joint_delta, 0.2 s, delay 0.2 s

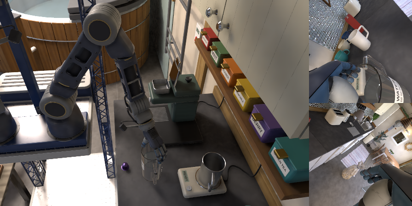R joints -36 -9 7 92 -25 70 46, 517 83 1471, 0 0 -100, 100 0 0, 81, tips 13 -10 103, 18 89 104, 3 90 105, -11 90 102. L joints 82 27 4 141 121 28 -164, 354 475 1034, 0 0 -100, -83 -55 0, 81, tips 16 11 103, 19 -90 103, 3 -87 105, -11 -84 102. Torso joints 681. Camera 936 361 1851, -72 14 -68, 15 99 4

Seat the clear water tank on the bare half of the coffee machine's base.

R500500500503500498501500 L533430505496506443605491t495474502i498522504m501516500r501508501 T502
